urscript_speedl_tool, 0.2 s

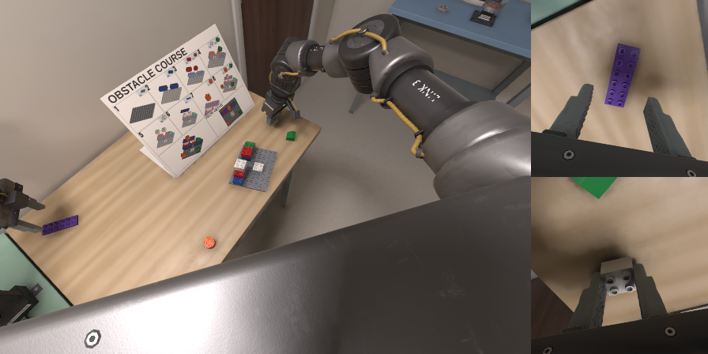R 28 660 604, -16 98 14, -68 0 -73, 30. L -618 602 199, 0 100 0, -34 0 94, 56. Camera 685, 0 88 47, 100 0 0

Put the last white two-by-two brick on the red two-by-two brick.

speedl(in_tool([-0.002, 0.082, -0.104, -0.06, 0.01, -0.29]), a=5) # right
rq_move(255) # right
speedl(in_tool([0.000, 0.000, 0.000, 0.00, 0.00, 0.00]), a=5) # left
rq_move(124) # left
